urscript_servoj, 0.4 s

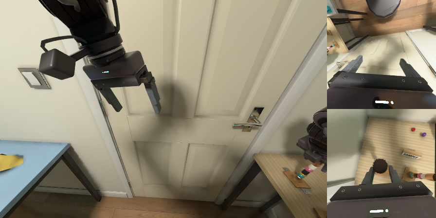R joints 20 124 -35 110 -72 -6 6, 310 -646 140, 2 -53 -85, -100 -4 0, 41. L joints 161 25 -109 99 -71 61 148, 388 24 406, 13 -25 -96, 44 88 -17, 110. Torso joints 598. Base. Camera 142 -14 550, 84 -11 -53, -13 -99 0
servoj([0.3475, 2.1668, -0.6061, 1.9267, -1.2512, -0.1051, 0.1131]) # right
rq_move(159) # right
servoj([2.8021, 0.4345, -1.9062, 1.7240, -1.2419, 1.0645, 2.5771]) # left
rq_move(0) # left
set_torso([0.598])
set_base([0.000, 0.000, 0.0000])

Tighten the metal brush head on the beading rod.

servoj([0.3360, 2.1839, -0.6121, 1.8320, -1.2208, 0.0741, 0.0232]) # right
servoj([2.8047, 0.4324, -1.9080, 1.7199, -1.2436, 1.0681, 2.5737]) # left
set_torso([0.597])
